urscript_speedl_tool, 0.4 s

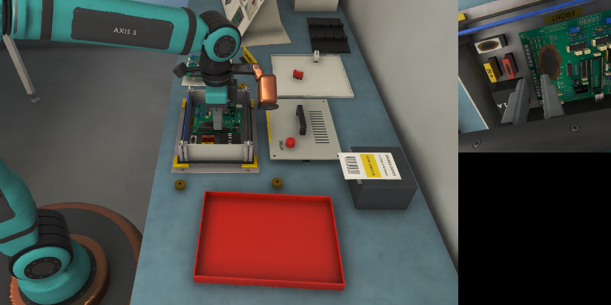R -28 617 730, 0 100 0, 1 0 100, 18. Camera 671, 0 70 71, 100 0 0

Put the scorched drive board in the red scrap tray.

speedl(in_tool([0.001, 0.001, 0.026, 0.00, 0.00, 0.00]), a=5)
rq_move(213)
